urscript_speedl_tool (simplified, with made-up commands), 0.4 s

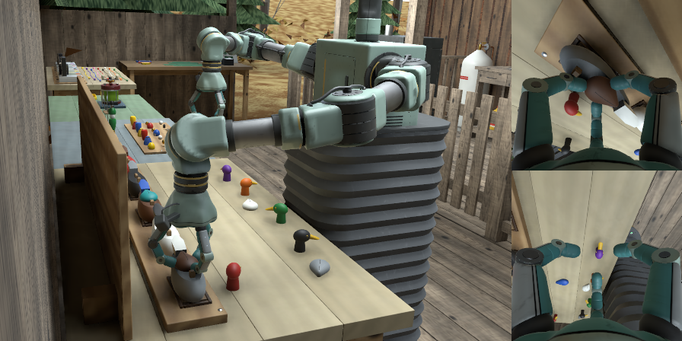R -131 323 1683, 1 100 -1, 100 -1 5, 54, tips 0 -34 135, 30 17 136, -30 18 137. L -106 445 880, -2 100 -1, -100 -2 -10, 37, tips 0 30 132, 21 -12 132, -23 -13 132. Base. Camera 507, 1 28 96, 100 -4 0

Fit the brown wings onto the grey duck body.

right: speedl(in_tool([0.000, 0.000, 0.000, 0.00, 0.00, 0.00]), a=5)
right: rq_move(158)
right: set_thumb([0.000, 0.000, 0.000])
right: set_index([0.000, 0.000, 0.000])
right: set_middle([0.000, 0.000, 0.000])
left: speedl(in_tool([0.001, 0.000, -0.003, 0.00, 0.00, 0.00]), a=5)
left: rq_move(182)
left: set_thumb([0.000, 0.003, 0.008])
left: set_index([0.008, -0.003, 0.000])
left: set_middle([-0.007, -0.003, 0.000])
set_base([0.000, 0.000, 0.000])
